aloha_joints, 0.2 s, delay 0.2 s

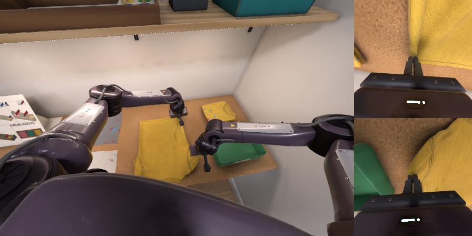R joints 80 23 -113 109 -61 -28 148, 380 -31 67, 19 8 -98, -41 91 0, 3. L joints 72 24 -101 67 -51 -22 153, 616 133 34, 35 1 -94, -39 91 -13, 3. Torso joints 791. Base. Camera 127 20 712, 57 15 -81, 26 -97 0
[1.251, 0.411, -1.764, 1.162, -0.885, -0.392, 2.669, 0.03, 1.397, 0.394, -1.970, 1.908, -1.063, -0.489, 2.590, 0.03, 0.791, 0.000, 0.000, 0.000]

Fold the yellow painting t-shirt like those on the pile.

[1.240, 0.425, -1.735, 1.190, -0.798, -0.384, 2.644, 0.01, 1.457, 0.539, -1.952, 1.999, -1.083, -0.448, 2.534, 0.02, 0.791, 0.000, 0.000, 0.001]
